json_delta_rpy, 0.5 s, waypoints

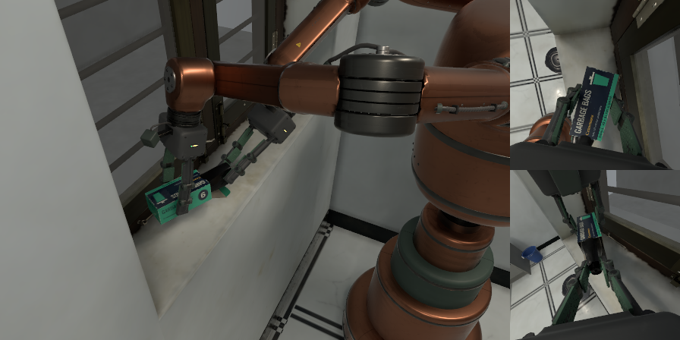R 545 436 119, 36 75 -56, 90 -43 0, 27. L 605 562 118, 11 24 -97, 91 -43 0, 59. Camera 160 1021 718, 36 -67 -65, -88 -47 -1

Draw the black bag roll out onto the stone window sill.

{"right": {"position": {"x": -11.3, "y": -25.7, "z": -0.5}, "rotation": {"roll": -0.3, "pitch": 0.0, "yaw": -0.1}, "grip": 0.15}, "left": {"position": {"x": 14.0, "y": 30.4, "z": -0.2}, "rotation": {"roll": 0.0, "pitch": -0.1, "yaw": 0.0}, "grip": 0.41}}
